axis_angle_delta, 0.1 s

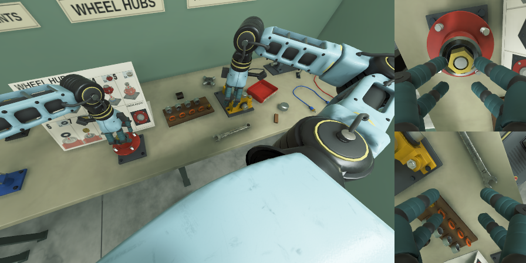R 361 -379 187, 0 0 -100, -71 71 0, 48, tips 18 -33 131, 19 32 131, -19 32 131, -19 -32 131. L 486 47 122, 0 0 -100, 91 -41 0, 32, tips 19 24 131, 19 -24 131, -19 -23 131, -19 23 131. Base. Head -35 58. Camera 110 -41 570, 43 -30 -85, -57 -82 0

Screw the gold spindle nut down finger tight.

right position: 0.0 0.0 0.0; gripper: 4.8; thumb: 0.0 0.0 0.0; index: 0.0 0.1 0.0; middle: 0.0 0.0 0.0; ring: 0.0 0.0 0.0
left position: 1.3 0.0 -0.1; rotation: 0.00 0.00 1.00 39.0; gripper: 3.2; thumb: 0.0 0.0 0.0; index: 0.0 0.0 -0.1; middle: 0.0 -0.1 0.0; ring: 0.0 0.1 0.0
base: 0.0 0.0 0.0
head: 0.1 0.0
